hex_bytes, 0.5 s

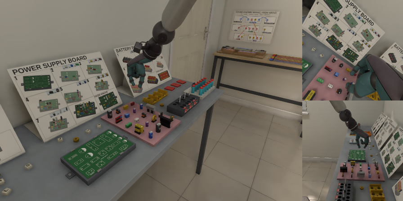R -56 278 702, 0 100 0, -79 0 61, 10, tips 15 29 124, 15 64 125, 6 44 74, -10 40 66, -22 39 60. Base. Camera 1251, 1 45 89, 100 -2 0

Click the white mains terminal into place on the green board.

7FD805A4C800800800E39800800800800800800800800800800800800800800800800800800
